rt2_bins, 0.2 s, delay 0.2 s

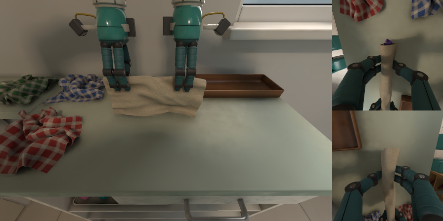R 471 -40 893, -16 0 -99, -99 2 16, 19, tips 0 -19 145, 12 18 147, -12 17 146. L 472 106 891, -17 1 -99, 98 -1 -17, 11, tips 0 14 144, 12 -15 146, -12 -14 146. Base. Head 0 42. Camera 192 0 1050, 74 0 -67, 0 -100 0

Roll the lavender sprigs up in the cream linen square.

0 120 128 122 128 138 128 246 128 128 128 128 128 128 128 128 128 120 128 123 128 139 128 255 128 128 128 128 128 128 128 128 128 128 128 128 128 128
